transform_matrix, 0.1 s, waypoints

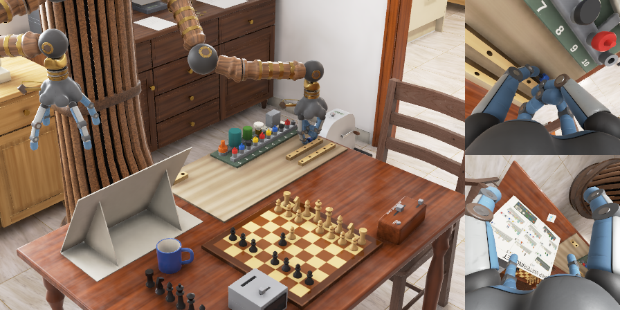R 450 -498 1089, 0 0 -100, 0 100 0, 195, tips 0 -110 179, 109 0 179, 0 109 179, -109 0 179. L 657 442 781, 0 1 -100, -100 0 0, 0, tips 0 -17 151, 23 0 183, 0 25 112, -28 0 183. Base. Camera 2087 -1455 2042, -61 62 -49, 72 70 -1
right matrix: -1.000 0.000 -0.002 0.450 0.000 1.000 0.002 -0.498 0.002 0.002 -1.000 1.089; gripper: 0.195; thumb: 0.000 -0.110 0.179; index: 0.109 0.000 0.179; middle: 0.000 0.109 0.179; ring: -0.109 0.000 0.179
left matrix: -0.001 -1.000 0.001 0.657 -1.000 0.001 0.006 0.442 -0.006 -0.001 -1.000 0.781; gripper: 0.000; thumb: 0.000 -0.017 0.151; index: 0.023 0.000 0.183; middle: 0.000 0.025 0.112; ring: -0.028 0.000 0.183
base: 0.000 0.000 0.000

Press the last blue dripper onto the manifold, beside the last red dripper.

right matrix: -1.000 0.000 -0.001 0.450 0.000 1.000 0.001 -0.499 0.001 0.001 -1.000 1.089
left matrix: -0.001 -1.000 -0.006 0.657 -1.000 0.001 0.000 0.442 0.000 0.006 -1.000 0.783; thumb: 0.000 -0.020 0.150; index: 0.018 0.000 0.181; middle: 0.000 0.026 0.113; ring: -0.025 0.000 0.182
